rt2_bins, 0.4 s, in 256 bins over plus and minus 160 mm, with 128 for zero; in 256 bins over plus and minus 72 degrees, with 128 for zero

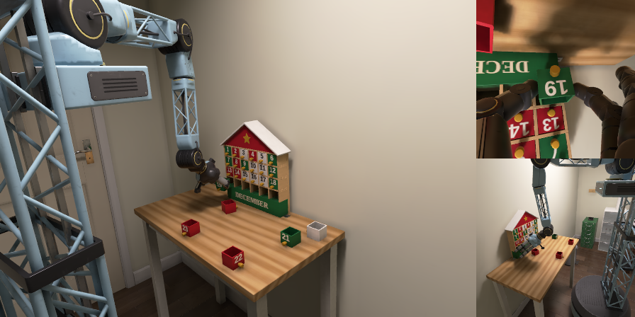R 725 159 103, 76 10 -65, 1 99 16, 46, tips 0 -36 176, 30 94 177, 0 33 177, -30 94 176. Camera -294 -697 562, 78 57 -25, 57 -82 -7

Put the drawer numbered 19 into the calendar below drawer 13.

0 133 125 128 126 126 127 204 128 128 128 128 128 128 128 128 128 128 128 128
